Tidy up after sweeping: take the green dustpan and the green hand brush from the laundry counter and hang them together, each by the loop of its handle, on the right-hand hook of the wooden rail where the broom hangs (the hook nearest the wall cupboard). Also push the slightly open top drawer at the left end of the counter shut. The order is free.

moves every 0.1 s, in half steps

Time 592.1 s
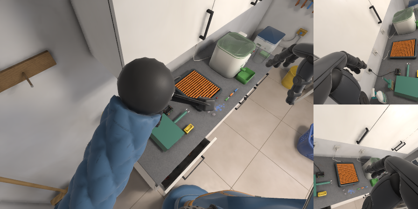C558 R583576316500600500503500600096t517487622i529606624m506607625r482607621e644568264 L504587306500600500497500400096t517513622i529394623m506393625r482393621e472586228

R504498496 L502498496
R504500496 L504500496
R504508496e499514508 L504508496e500510502
R502518498e497528514 L502518498e500522502
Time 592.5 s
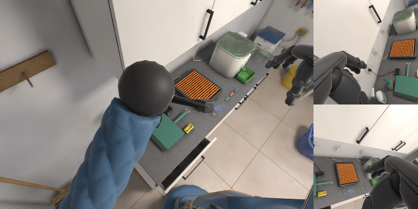C558 R583578316500600500503500600096t517487622i529606624m506607625r482607621e644569265 L504589305500600500497500400096t517513622i529394623m506393625r482393621e472587228

R502530498e497540514 L502526498e502532502
R502536498e499544512 L502534498e500538502
R504544496e505546512 L504544496e496544502
R504550496e509546515 L504548496e494548502
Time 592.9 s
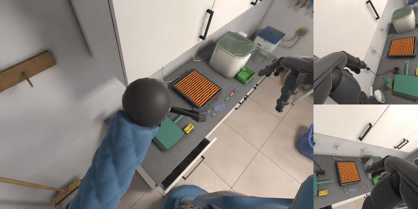C558 R583587316500600500503500600096t517487622i529606623m506607625r482607621e645578268 L504598306500600500497500400096t517513622i529394623m506393625r482393621e472595228

R504544496e503546512 L504542496e498544502
R502540496e499544510 L502540498e498544504
R502536498e497542508 L502536498e500542504
R502538498e499542508 L502536496e500540504
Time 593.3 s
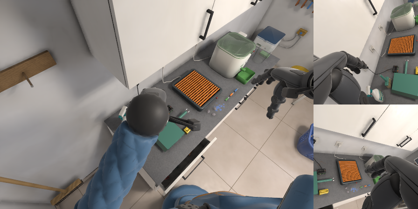C558 R583597317500600500503500600096t517487622i529606623m506607625r482607621e646588270 L504608306500600500497500400096t517513622i529394623m506393625r482393621e471605229

R504536496e498542506 L504534496e500540504
R504538496e499544508 L504538498e500542504
R504540496e499544510 L502540498e500542504
R502538498e497544508 L502538496e500542504
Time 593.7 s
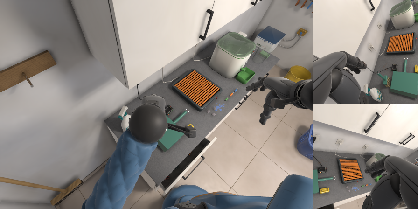C558 R583606317500600500503500600096t517487622i529606624m506607625r482607621e646598272 L504617306500600500497500400096t517513622i529394623m506393625r482393621e471614229

R502538498e497542508 L502538496e500542506
R502540496e499542510 L502538496e498544506
R504540496e501542510 L502538498e498544506
R504538496e499542510 L504538498e500542506
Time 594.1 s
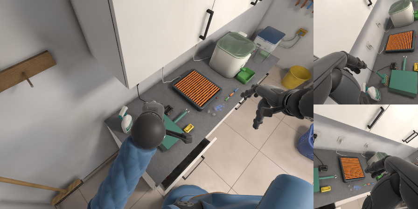C558 R583615317500600500503500600096t517487622i529606623m506607625r482607621e647607274 L504626306500600500497500400096t517513622i529394623m506393625r482393621e471624230

R504536496e497542510 L504536496e500542506
R502538496e499542510 L502538496e500544506
R502538496e499542510 L502538496e500544506
R502538496e499542510 L502538496e500544506
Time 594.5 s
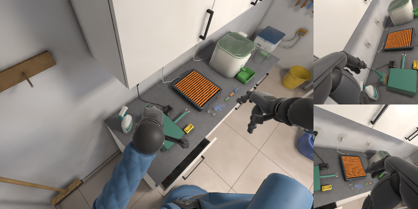C558 R583624317500600500503500600096t517487622i529606623m506607625r482607621e647616276 L504635306500600500497500400096t517513622i529394623m506393625r482393621e470634231

R502538496e499542512 L504536496e500542506
R504534494e499542512 L504534496e500540506
R504528494e495540508 L502528494e502538506
R502520496e490536503 L502518494e506532506
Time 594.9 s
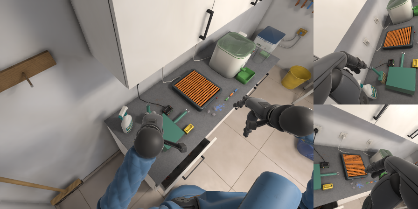C558 R583632317500600500503500600096t517487622i529606623m506607625r482607621e647625278 L504643306500600500497500400096t517513622i529394623m506393625r482393621e470643232

R502510494e492522503 L502508494e504518504
hold
hold
hold
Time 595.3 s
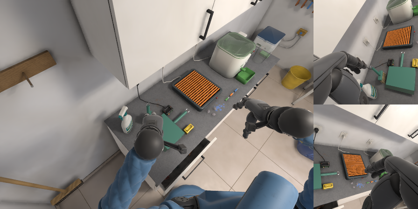C558 R583632316500600500503500600096t517487622i529606623m506607625r482607621e646628278 L504643305500600500497500400096t517513622i529394623m506393625r482393621e471645232

hold
hold
L492508505506498498500t500496501i500504501m500505500r500505500
R502498496 L479520512512496495500t500490502i499510501m500511500r501511500
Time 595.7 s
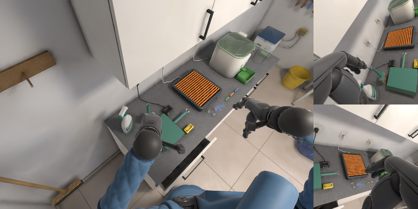C558 R583632316500600500503500600096t517487622i529606623m506607625r482607621e646628278 L502645307501600503498503400096t517510623i529397624m506396625r482396621e470647232

L462534521519494489500t500490501i499511501m500512500r501512500
L449546530523490488500t500488500i499512500m500512500r501512500
L443556542525484490500t500489500i499511500m500512500r501512500
L442560552523478492500t500497500i500502500m500501500r501506500
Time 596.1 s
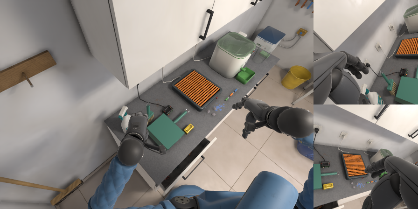C558 R583632316500600500503500600096t517487622i529606623m506607625r482607621e646628278 L490656316508598521509520402068t517496624i527412625m506412625r484412621e459664234

L445560556519472493500t500485500i499508500m500505500r500505500
L446558554514468495500t500498500i500500499m500501500r500502500
L446554550512464495500t500488500i500506500m500505500
L448552546508464497500t500503500i500499500m500502500
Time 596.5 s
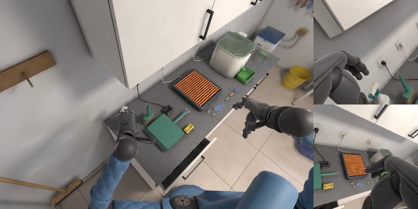C558 R583632316500600500503500600096t517487622i529606623m506607625r482607621e646628278 L478669329507594533533529410056t517487624i527416625m506414625r484415621e453683243

L450552544506464498500
L453550540506462498500i500499500
L455554537508462499500e506574553
L457558533508464499500
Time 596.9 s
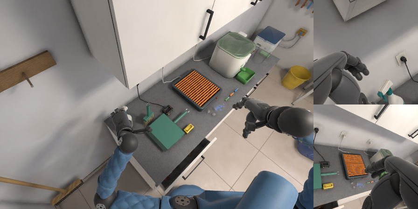C558 R583632316500600500503500600096t517487622i529606623m506607625r482607621e646628278 L467681338499592539557533425061t517492624i527415625m506414625r484415621e452699254

L459562531510464497500
L462564525514464495500
L465568517517466493500
L465570513517468493500
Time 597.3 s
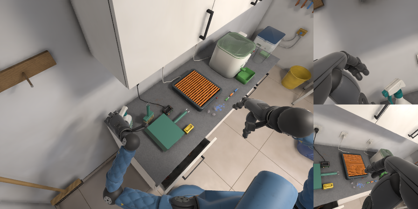C558 R583632316500600500503500600096t517487622i529606623m506607625r482607621e646628278 L458696344492588548576536446061t517492624i527415625m506414625r484415621e456718260

L465572505519468493500
L468572497519468493500
L471572492521470494500
L475568488525472494500e539578467
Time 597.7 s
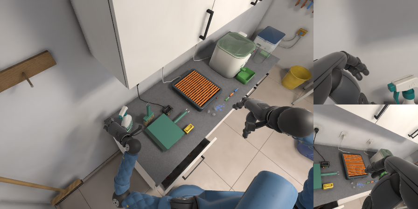C558 R583632316500600500503500600096t517487622i529606623m506607625r482607621e646628278 L451713345485580558588538471061t517492624i527415625m506415625r484415621e463737257

L479566484526474496500
L483564481526474496500
L493562481528476496500
L503556484532480499500
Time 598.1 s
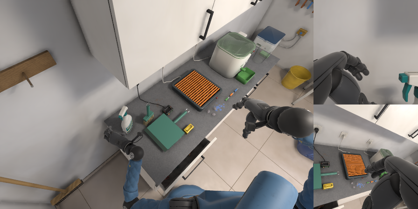C558 R583632316500600500503500600096t517487622i529606623m506607625r482607621e646628278 L447727341475566571592538496061t517492624i527415625m506415625r484415621e475754248

L515550487534484499500e567562461
L527544490534488499500
L539538493534490499500
L546534498536492499500
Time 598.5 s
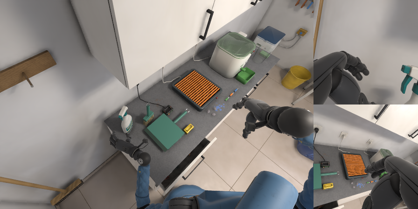C558 R583632316500600500503500600096t517487622i529606623m506607625r482607621e646628278 L453736340469546583592535515061t517492624i527415625m506415625r484415621e491767241

L556530506538496497500
L563528513537498495500e593536495
L572526524537498493500e588528507
L580524534537498491500e561516515
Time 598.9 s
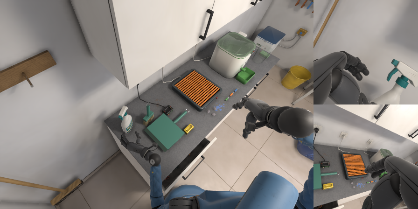C558 R583632316500600500503500600096t517487622i529606624m506607625r482607621e646628278 L466741344469526591593527524061t517492624i527415625m506415625r484415621e512776239

L585522545533498489500e528506528
L586518555531498488500e507502545
L585514563529496488500e499496566
L581508567525492490500e502492582
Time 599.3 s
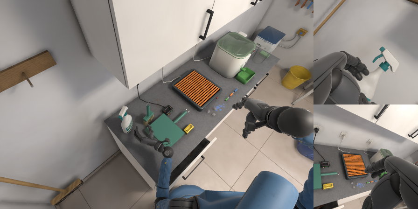C558 R583632316500600500503500600096t517487622i529606623m506607625r482607621e646628278 L487746358467504594594511533061t517492624i527415625m506415625r484415621e516776249

L571502562519490493500e515490587
L560498555514490495500e518486582
L545494542510492495500e507482567
L530494528508496497500e498482550
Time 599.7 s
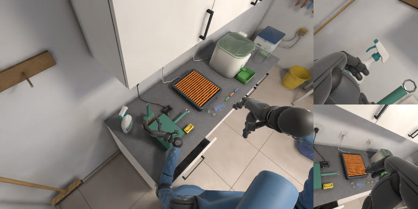C558 R583632316500600500503500600096t517487622i529606623m506607625r482607621e646628278 L498746369460495592592503540061t517492624i527415625m506415625r484415621e518773266

L515496513504498498500e496490526
hold
hold
hold
hold
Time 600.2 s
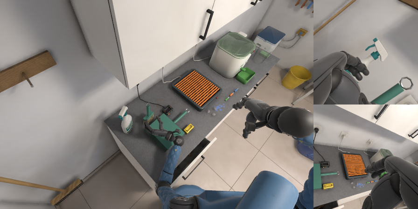C558 R583632316500600500503500600096t517487622i529606623m506607625r482607621e646628278 L499745371460495591591502541061t517492624i527415625m506415625r484415621e518772269

hold
L500494496
hold
hold
hold
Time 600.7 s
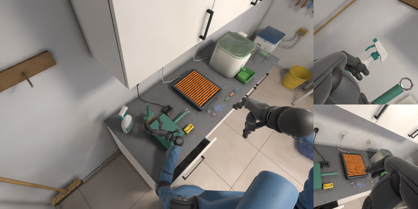C558 R583632316500600500503500600096t517487622i529606623m506607625r482607621e646628278 L499745370460495591591502541061t517492624i527415625m506415625r484415621e518772269

L498498506t500496500i500505500m500505500r500505500
L495500516
L490502525t500496500i500505500m500505500r500505500
L487502533t500496500i500505500m500505500r500505500
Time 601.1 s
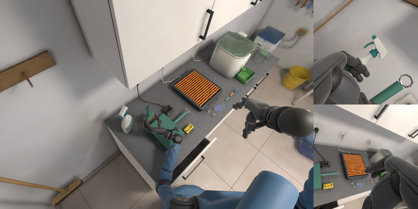C558 R583632316500600500503500600096t517487622i529606623m506607625r482607621e646628278 L497746375459495591591502541052t517488624i527420625m506420625r484420621e518771271

L483502541t500496500i500505500m500505500r500505500
L480502545t500496500i500505500m500505500r500505500
L483504539t500496500i500505500m500505500r500505500
L486502531t500496500i500505500m500505500r500505500
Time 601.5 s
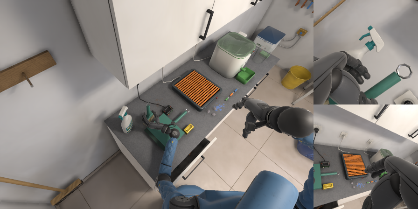C558 R583632316500600500503500600096t517487622i529606623m506607625r482607621e646628278 L493748384459495591591503541041t517483624i526426625m506426625r485426621e518768279

L490500523t500496500i500505500m500505500r500505500
L495498516t500495500i500505500m500505500r500505500
L500498506t500495500i500505500m500505500r500505500
Lt500495500i500505500m500505500r500505500
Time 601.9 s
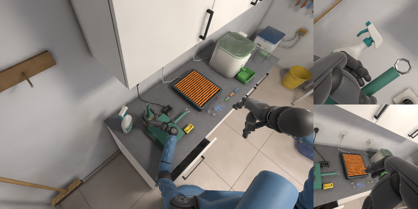C558 R583632316500600500503500600096t517487622i529606623m506607625r482607621e646628278 L492748388459495591591502541029t517478624i525433625m506432625r486432621e518766282

L502496498500500502500t500495500i500505500m500505500r500505500
Lt500495500i500505500m500505500r500505500
Lt500494500i499505500m500505500r500505500
Lt500494500i499505500m500505500r500505500
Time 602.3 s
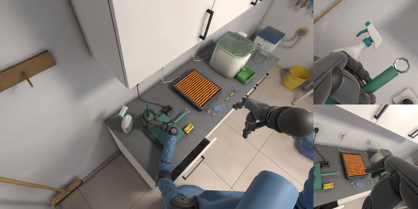C558 R583632316500600500503500600096t517487622i529606623m506607625r482607621e646628278 L492748388459495591591503541019t517473624i525438625m506438625r486438621e518766282

Lt500499500i500501500m500506500r500505500
Lt500492498i500504499m500502499r500502499
Lt502479493i499510496m500504497r500503499
Lt503467487i499516493m500506495r500504498
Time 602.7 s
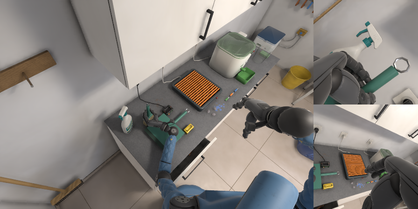C558 R583632316500600500503500600096t517487622i529606623m506607625r482607621e646628278 L492748388460495591591503541016t517472624i525439625m506440624r486440621e518766282

Lt503466486i499517493m500508496
Li499518493m500509496
hold
hold
L500488496502506502500
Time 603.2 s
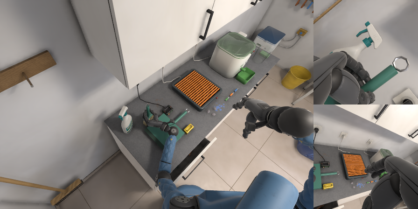C558 R583632316500600500503500600096t517487622i529606623m506607625r482607621e646628278 L492748388460494591591503540015t517470623i525439625m506439624r486440621e518766282

L500476494504512504500
L501460492508520507500
L503448490507526509500
L507438485509528511500e444498470
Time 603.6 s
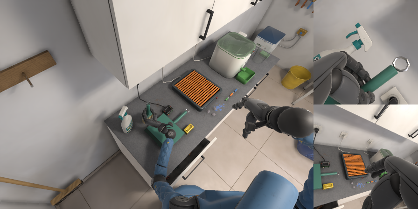C558 R583632316500600500503500600096t517487622i529606623m506607625r482607621e646628278 L492739386476488596597507525015t517470623i525439625m506439624r486440621e511767277

L514432475509530513500e437494465
L521426458507528515500
L521424437505522512500
L504432422501506508500
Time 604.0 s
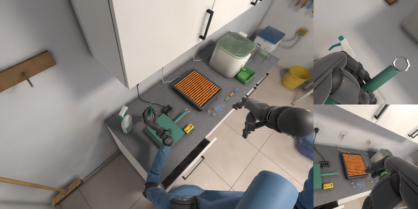C558 R583632316500600500503500600096t517487622i529606623m506607625r482607621e646628278 L496724376495483598599515508015t517470623i525439625m506439624r486440621e498766267

L486446417498488504500e477500464
L468464421494476498500e492502477
L453478428493468491500e505508486
L449488434493464489500e513508493
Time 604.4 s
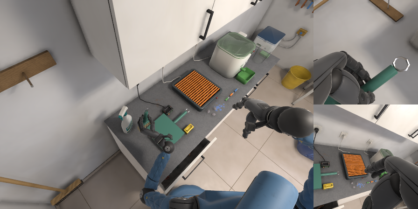C558 R583632316500600500503500600096t517487622i529606623m506607625r482607621e646628278 L488717359476489597596513525015t517470623i525439625m506439624r486440621e496767261

L447492438491464489500e514508499
L445490439493464489500e512506505
L443488439493464489500t504469487i498519492e509502509
L439478439495464490500e505498512
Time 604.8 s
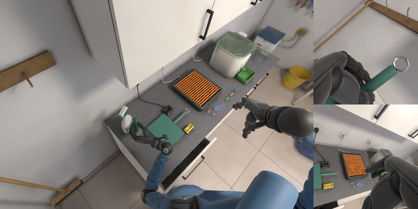C558 R583632316500600500503500600096t517487622i529606623m506607625r482607621e646628278 L474716346451498587587508549015t517470623i525439625m506439624r486440621e497768260

L437468439497464492500e497492518
L434456441500466496500e486488523
L434446447502470498500e478482526
L435436453502474500500e474474528
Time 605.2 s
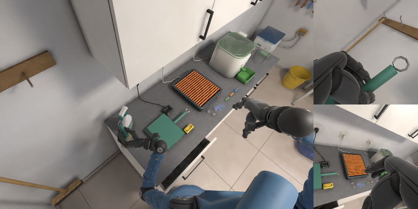C558 R583632316500600500503500600096t517487622i529606624m506607625r482607621e646628278 L458706333432499573573505568015t517470623i525439625m506439624r486440621e495765264

L437430459504478502500e468468528
L437426465504482504500e464466527
L436422469504486504500e462462527
L438418473504490502500e460458527
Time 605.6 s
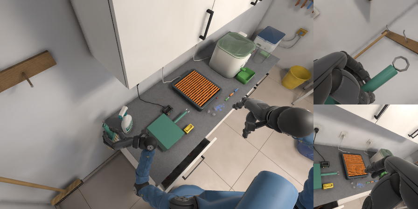C558 R583632316500600500503500600096t517487622i529606623m506607625r482607621e646628278 L443690326423496564564505577015t517470623i525439625m506439624r486440621e487758270

L438418475504494502500e458454523
L438418477e458452519
L435418481502502500500e461450517
L433418483502508500500e461448515
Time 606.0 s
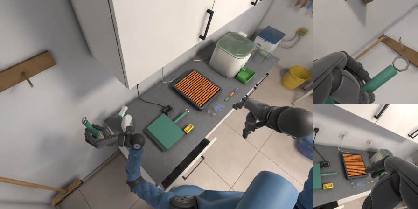C558 R583632316500600500503500600096t517487622i529606623m506607625r482607621e646628278 L428673322423495564564504577015t517470623i525439625m506439624r486440621e478747275

L433418483500512498500e461446509
L433418483500516498500e461442507
L433418485500522498500e462440501
L433420487502528498500e462438495
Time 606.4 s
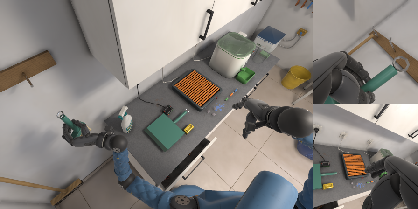C558 R583633316500600500503500600096t517487622i529606623m506607625r482607621e646628278 L415658320431496572572503569015t517470623i525439625m506439624r486440621e469734276

L433418489502532498500
L436428495502534500500
L444438500502536500500
L453454508502534502500
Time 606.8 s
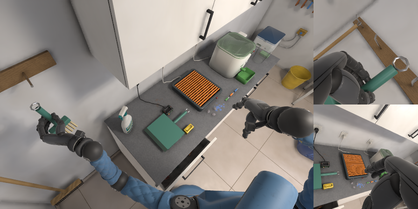C558 R583632316500600500503500600096t517487622i529606623m506607625r482607621e646628278 L399641320454496589589501546015t517470623i525439625m506439624r486440621e462720274

L461468513502528502500
L471482518500520502500
L481490515500514502500
L493496508
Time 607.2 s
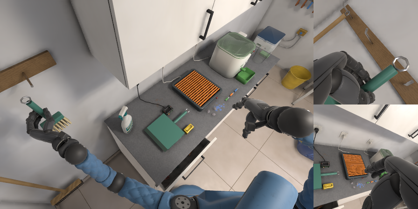C558 R583632316500600500503500600096t517487622i529606623m506607625r482607621e646628278 L393638324467495594594502533015t517470623i525439625m506439624r486440621e459714271

Lm500509497r500506498
hold
hold
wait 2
L504496498
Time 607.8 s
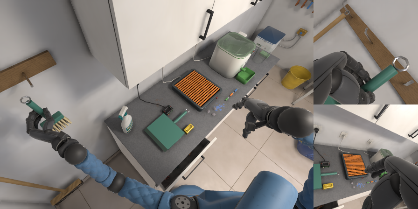C558 R583632316500600500503500600096t517487622i529606623m506607625r482607621e646628278 L393638324467495594594502533015t517470623i525439625m506440625r486440621e459714271

L506494498
hold
hold
hold
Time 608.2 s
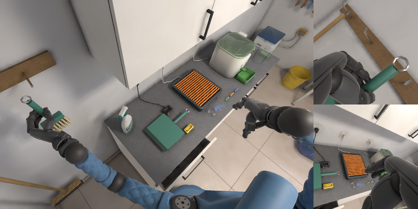C558 R583632316500600500503500600096t517487622i529606623m506607625r482607621e646628278 L394638324467495594594502533015t517470623i525439625m506440625r486440621e459714271

L507496513500502504500
L512496531500502506500e502504502
L511498541501502508500e502502504
L507498541501502508500
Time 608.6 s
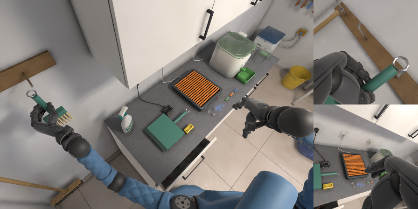C558 R583632316500600500503500600096t517487622i529606623m506607625r482607621e646628278 L395638330469494595595506532015t517470623i525439625m506440625r486440621e459714272

L499498532500502506500
L492498521
L489500515
L489502513
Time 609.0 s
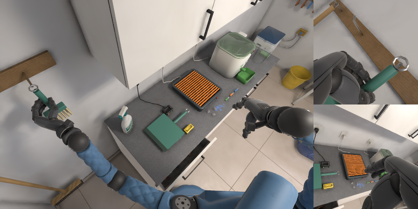C558 R583632316500600500503500600096t517487622i529606623m506607625r482607621e646628278 L393639337470493595595509531015t517470623i525439625m506440625r486440621e459713273

L489504511
L487508513
L482506519
L478502524
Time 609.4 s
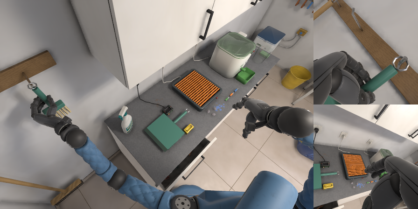C558 R583632316500600500503500600096t517487622i529606624m506607625r482607621e646628278 L388641341470493595595509531015t517470623i525439625m506440625r486440621e460712274

L472500530
L469498534
L469498532
L474498528
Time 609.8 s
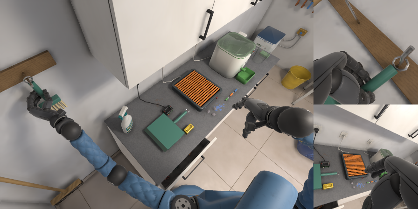C558 R583632316500600500503500600096t517487622i529606623m506607625r482607621e646628278 L381642349470493595595509531015t517470623i525439625m506440625r486440621e461706278

L482502519
L489504511
L496502506
hold
